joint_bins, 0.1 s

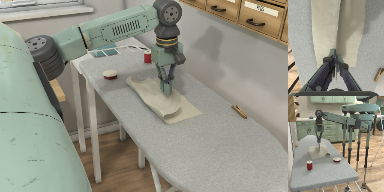R joints 42 106 84 56 80 100 80, 437 -619 956, 0 -6 -100, 1 -100 6, 2. Torso joints 590. Camera -326 -158 1429, 78 -39 -49, -44 -90 1

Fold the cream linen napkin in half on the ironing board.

137 125 131 114 131 126 134 0 128
